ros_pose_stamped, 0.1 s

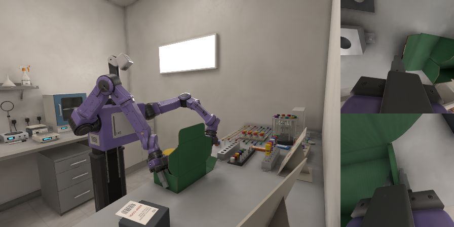R 525 -92 825, 55 -9 -83, -8 -100 5, 15. L 533 277 840, -2 -26 -97, -6 -96 26, 0. Base. Camera 1050 -681 1262, -63 76 -14, 77 64 -4
right_pose: {position: {x: 0.5253, y: -0.0922, z: 0.8247}, orientation: {x: 0.957, y: -0.029, z: 0.288, w: 0.036}}
right_gripper: {position: 0.0153}
left_pose: {position: {x: 0.5334, y: 0.2774, z: 0.8403}, orientation: {x: 0.991, y: -0.029, z: -0.004, w: 0.131}}
left_gripper: {position: 0.0000}
base: {forward: 0.0000, left: 0.0000, turn_left: 0.000}

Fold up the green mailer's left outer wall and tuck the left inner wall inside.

right_pose: {position: {x: 0.5275, y: -0.0922, z: 0.8202}, orientation: {x: 0.952, y: -0.027, z: 0.301, w: 0.042}}
right_gripper: {position: 0.0114}
left_pose: {position: {x: 0.5321, y: 0.2500, z: 0.8691}, orientation: {x: 0.991, y: -0.030, z: -0.005, w: 0.131}}
base: {forward: -0.0001, left: 0.0000, turn_left: 0.000}
